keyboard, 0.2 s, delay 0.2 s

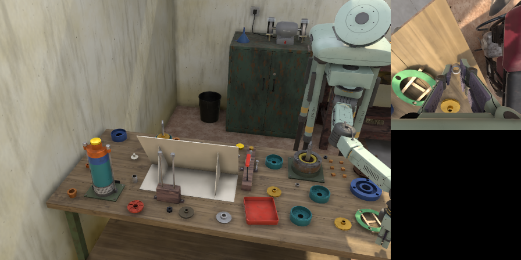R 741 1096 920, 0 100 0, -67 0 -74, 18. Base. Camera 1142, 0 53 85, 100 0 0

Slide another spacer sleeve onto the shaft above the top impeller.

> x4 B 0 -37 0.0
